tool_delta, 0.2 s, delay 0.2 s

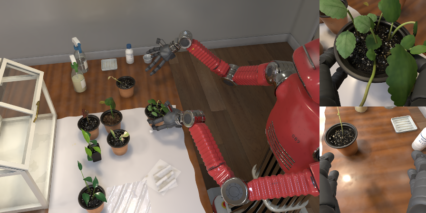R -48 1012 1267, -77 64 1, 1 0 100, 126, tips 19 -74 147, 18 74 147, -18 74 147, -18 -74 147. L -6 1058 911, -64 58 51, 63 0 78, 76, tips 18 48 147, 18 -44 147, -18 -39 147, -18 41 147. Camera 1158, 0 73 68, 100 0 0

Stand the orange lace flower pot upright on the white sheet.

R500500500t500501501i500500500m500500500r500500500 L500568538495500503485t500493500i500515499m500510499r500487499
